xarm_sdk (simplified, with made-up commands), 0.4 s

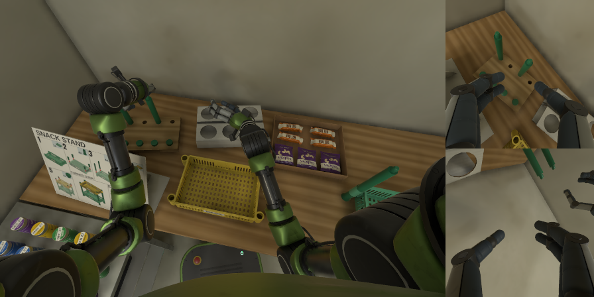R 620 -70 244, 80 60 -2, -50 70 51, 50, tips 0 -34 145, 12 32 146, -12 33 147. L 648 210 288, 58 20 -79, 46 -88 12, 49, tips 0 34 145, 12 -33 146, -12 -33 147. Base. Camera 99 -10 812, 50 -7 -86, -14 -99 0
right.set_servo_cartesian([619.9, -70.0, 244.4, 92.4, 59.3, 128.7])
right.set_gripper_position(334)
right.move_thumb(0.0, -33.9, 145.5)
right.move_index(11.5, 32.4, 146.2)
right.move_middle(-11.5, 33.3, 146.9)
left.set_servo_cartesian([648.2, 210.4, 288.4, 171.0, -37.1, 33.3])
left.set_gripper_position(331)
left.move_thumb(0.0, 33.6, 145.5)
left.move_index(11.5, -32.8, 146.3)
left.move_middle(-11.5, -32.6, 146.6)
base.move(0.0, 0.0, 0.0)

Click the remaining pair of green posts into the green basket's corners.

right.set_servo_cartesian([666.2, 68.5, 227.5, 169.9, 54.2, 220.2])
right.set_gripper_position(331)
right.move_thumb(0.0, -33.8, 145.5)
right.move_index(11.5, 33.2, 146.1)
right.move_middle(-11.5, 33.2, 147.0)
left.set_servo_cartesian([707.8, 320.8, 267.5, 168.0, -2.6, 62.6])
left.move_thumb(0.0, 32.9, 144.9)
left.move_index(11.5, -32.4, 146.4)
left.move_middle(-11.5, -32.5, 146.7)
